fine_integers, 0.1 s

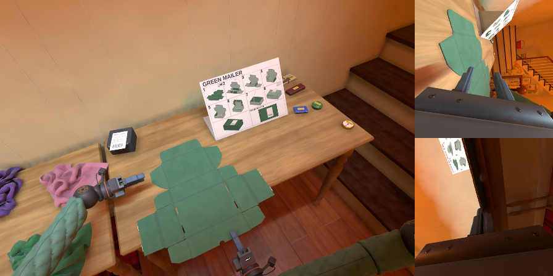R 504 -41 782, 100 0 -1, -1 0 -100, 2. L 834 210 883, 11 -97 -22, -41 -24 88, 46. Base. Camera 239 74 1659, 64 -18 -75, -39 -92 -11
50420,-4069,78203,-12127,12144,-12080,249,83429,20964,88270,17805,-3042,3990,4589,0,0,0

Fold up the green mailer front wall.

50430,-4059,77623,-11698,11756,-12310,47,83424,20963,88281,17817,-3046,3988,4589,1,-13,0
